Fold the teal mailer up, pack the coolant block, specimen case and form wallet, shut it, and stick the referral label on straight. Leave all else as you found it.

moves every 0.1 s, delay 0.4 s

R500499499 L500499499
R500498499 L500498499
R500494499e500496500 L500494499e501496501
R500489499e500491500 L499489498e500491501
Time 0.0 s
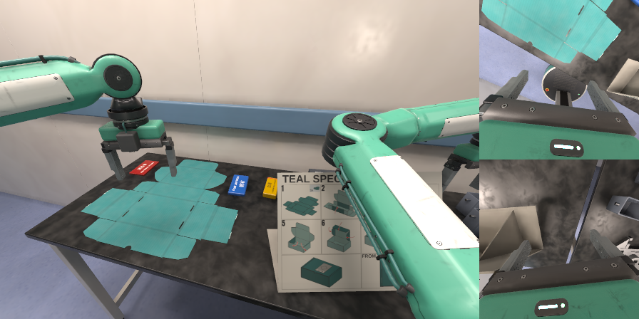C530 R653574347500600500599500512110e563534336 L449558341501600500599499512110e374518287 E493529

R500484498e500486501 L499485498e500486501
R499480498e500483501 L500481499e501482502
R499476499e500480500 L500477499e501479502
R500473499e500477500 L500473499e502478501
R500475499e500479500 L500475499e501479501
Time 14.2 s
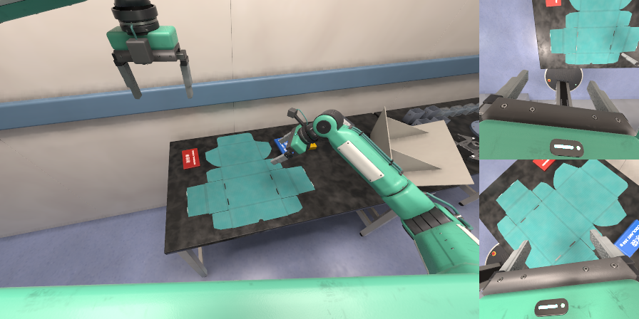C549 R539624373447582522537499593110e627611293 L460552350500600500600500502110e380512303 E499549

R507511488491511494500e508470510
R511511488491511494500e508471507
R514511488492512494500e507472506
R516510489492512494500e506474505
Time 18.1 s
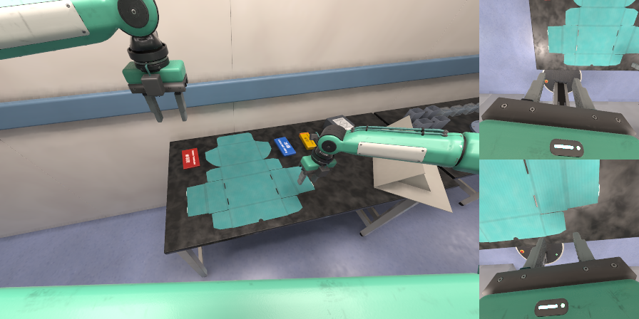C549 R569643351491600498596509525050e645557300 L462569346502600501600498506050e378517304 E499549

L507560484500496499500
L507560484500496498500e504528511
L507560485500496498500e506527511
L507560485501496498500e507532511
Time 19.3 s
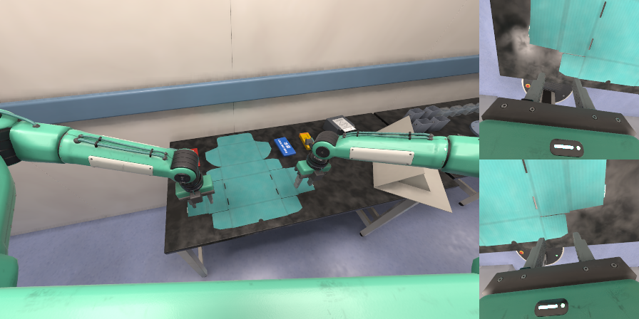C549 R567652352492600497596509525050e642560303 L472648329508600501597492524050e382554317 E499549

R498515498 L502517500
L500507500
L500502499
R500499499
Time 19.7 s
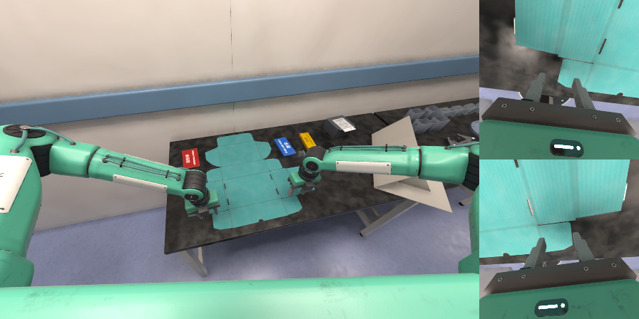C549 R564668351492600497596509525050e637568307 L474667328508600502597492525050e387567319 E499549

hold
hold
hold
L499498499
hold
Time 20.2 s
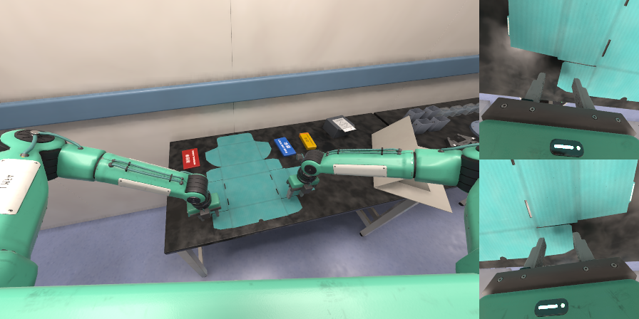C549 R564670351492600497596509525050e636570307 L475671328508600502597491525050e389571320 E499549

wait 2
R507508494500501500500 L506510497500502500500
R514517489500502500500e505504494 L511520496500503500500
R513521490 L510523496500503500500
R507517496 L505519498
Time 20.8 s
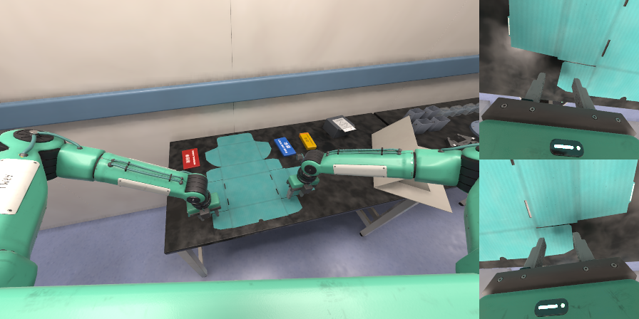C549 R564670351492600497596509525050e636570307 L474670328508600502597491525050e389570320 E499549

R501510498 L500511498
hold
L499503499
hold
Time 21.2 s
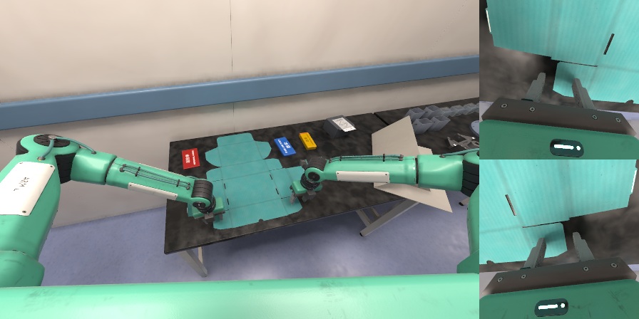C549 R568677348492600497597509523050e637572305 L478678327508600502597492521050e393575321 E499549

R499504498 L500503499
R494503497 L504502500e505500503
R490502495 L509501501
R486501494 L513501501
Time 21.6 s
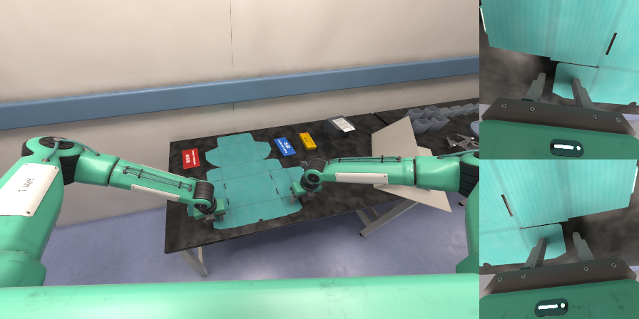C549 R568678349493600498597508523050e637573306 L478679328508600502597492521050e394577322 E499549

R485501494 L512501501
R489501496 L508500500
hold
hold
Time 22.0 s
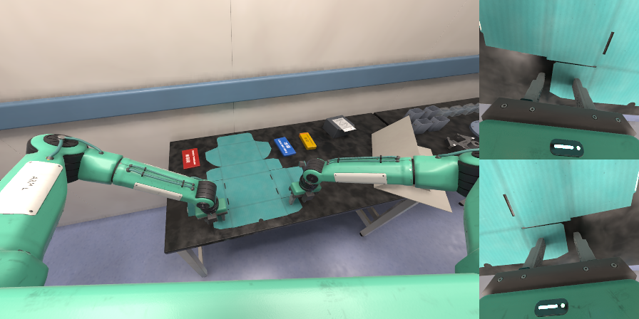C549 R567678348494600498597507523052e637573306 L480679328507600502597493521051e396576323 E499549

R494501497 L502501500
R493501497 L503501501
hold
R494501497500500502507 L503500501
hold
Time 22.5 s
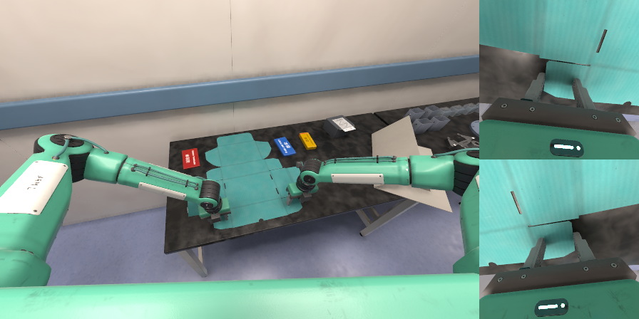C549 R564678347493600498597507523052e635573307 L483679328507600502597493521051e398577324 E499549

R494501497
hold
hold
R495497497 L503496500
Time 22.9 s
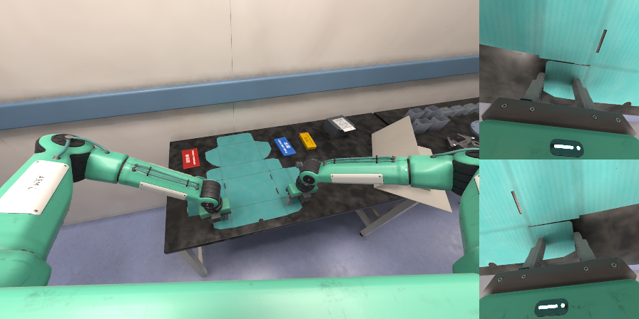C549 R564678347494600498597506523053e635574307 L483679328506600501597493521053e399577324 E499549

R495493497 L503492500
R494485498 L505485501
R491480497 L507479501
R487476496e498489504 L511476501e504486505
R485477496499499503500 L512478501
R497491499498499507500 L501490499501500493507
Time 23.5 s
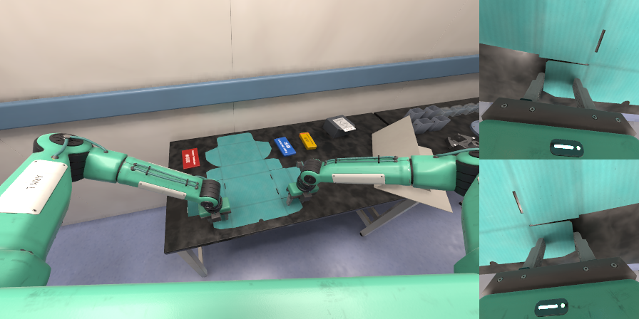C549 R564676346493600498597507523053e636573306 L483677328507600501597493521053e398577323 E499549

R511508502497500511500 L487507497503500489500
R515519503497500512500 L483518496503500488500
R509520501498500510500 L489521496502500490500
R496514498499500509500 L503514499502500491500
